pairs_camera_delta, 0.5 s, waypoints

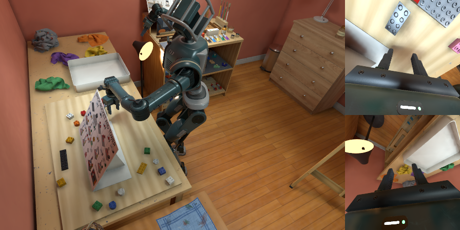R -217 -614 1651, -53 52 67, -22 68 -70, 50. L -362 -31 1362, -11 71 69, 63 -48 60, 50. Base. Camera 1037, 7 -70 -71

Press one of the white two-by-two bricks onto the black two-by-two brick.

R: position x=+0 y=+0 z=+0 | L: position x=+131 y=+106 z=-91 rotation rx=+2.4 ry=-20.0 rz=-19.3 | base forward=+0 left=+0 turn_left=+0.0
